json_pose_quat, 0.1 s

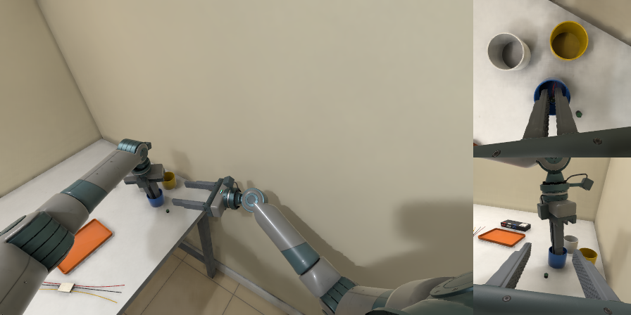R 674 -50 134, 61 76 -21, 77 -64 -6, 75. L 783 50 44, 14 -4 -99, -27 -96 0, 11. Camera 134 -32 757, 69 -28 -67, -37 -93 0
{"right": {"position": [0.674, -0.050, 0.134], "rotation": [0.290, -0.712, -0.312, -0.558], "gripper": 0.075}, "left": {"position": [0.783, 0.050, 0.044], "rotation": [0.012, 0.988, -0.137, 0.072], "gripper": 0.011}}

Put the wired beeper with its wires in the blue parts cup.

{"left": {"position": [0.785, 0.049, 0.026], "rotation": [0.012, 0.988, -0.137, 0.074], "gripper": 0.007}}
